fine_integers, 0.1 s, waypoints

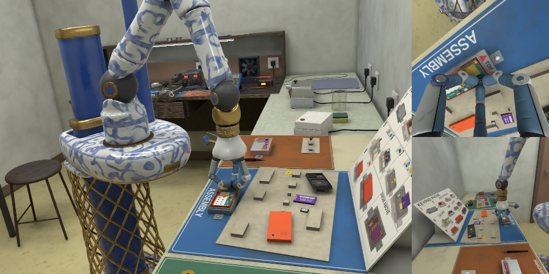R 406 104 29, 0 0 -100, 50 86 0, 10, tips 0 -13 132, 11 6 132, -11 6 132. Base. Camera 1035 -498 474, -73 61 -32, 66 74 -10
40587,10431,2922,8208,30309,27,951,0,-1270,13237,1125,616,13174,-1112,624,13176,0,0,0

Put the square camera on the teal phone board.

40596,10478,2634,8157,30320,38,0,0,-949,13026,892,361,12974,-760,385,12894,75,-30,0
